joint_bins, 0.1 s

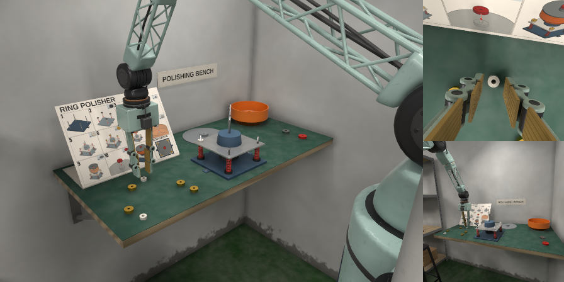R joints -4 58 90 -1 32 4, 891 58 50, 0 -1 -100, 0 -100 1, 37. Torso joints 227. Base. Camera -85 608 625, 68 -62 -39, -67 -74 1

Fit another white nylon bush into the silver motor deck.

128 128 128 128 128 128 53 128 128 128 128
